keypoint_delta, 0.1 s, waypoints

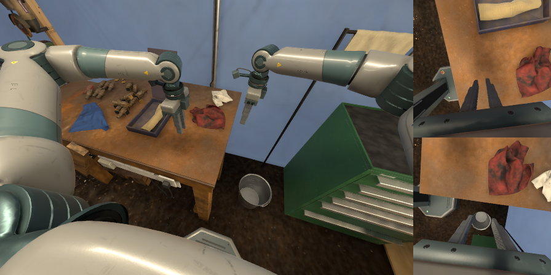R 175 451 500, -7 100 2, 31 0 95, 56. L -109 450 425, 0 100 0, 31 0 95, 22. Base. Head 18 50. Camera 641, 0 77 64, 100 0 0

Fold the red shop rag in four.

R491507506499500521501500481 L500500500 B500499500 E497500
